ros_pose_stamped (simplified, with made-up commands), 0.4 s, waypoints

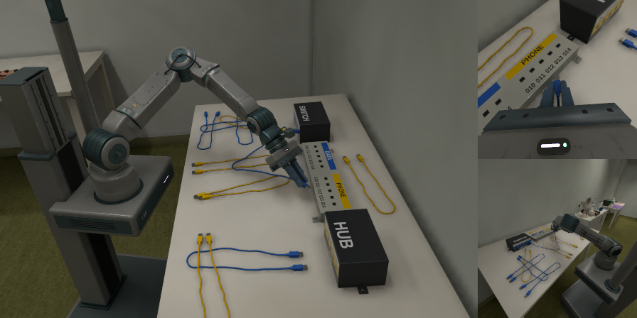R 666 46 62, 59 -35 -73, -52 -85 -1, 13. Base. Camera 752 -987 816, -22 81 -54, 97 21 -8
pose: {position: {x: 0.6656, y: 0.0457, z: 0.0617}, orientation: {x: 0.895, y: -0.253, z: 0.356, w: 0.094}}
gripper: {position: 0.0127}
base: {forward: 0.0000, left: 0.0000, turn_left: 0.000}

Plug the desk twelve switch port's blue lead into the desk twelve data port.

pose: {position: {x: 0.6777, y: 0.0757, z: 0.0995}, orientation: {x: 0.861, y: -0.441, z: 0.228, w: 0.108}}
gripper: {position: 0.0000}
